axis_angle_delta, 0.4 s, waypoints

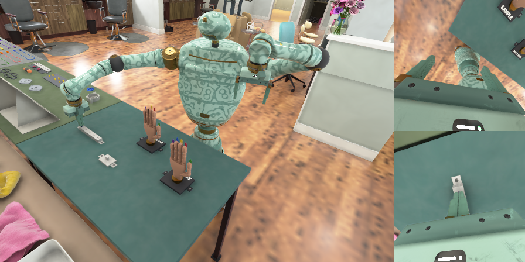R 435 -627 40, 0 0 -100, -92 39 0, 0. L 390 223 343, 0 1 -100, 0 -100 -1, 110. Base. Camera 1256 188 749, -80 -16 -58, -25 97 7

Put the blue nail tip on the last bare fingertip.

right position: 0.0 0.0 0.4; gripper: 0.0
left position: 0.0 0.0 0.0
base: 0.0 0.0 0.0
